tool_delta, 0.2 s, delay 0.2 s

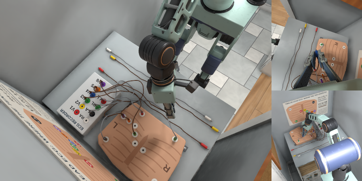R 90 646 188, 21 94 -26, -15 -24 -96, 11. Base. Camera 828, -5 92 39, 100 5 0

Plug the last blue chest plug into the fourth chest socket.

R449509484504473477489 B500500500
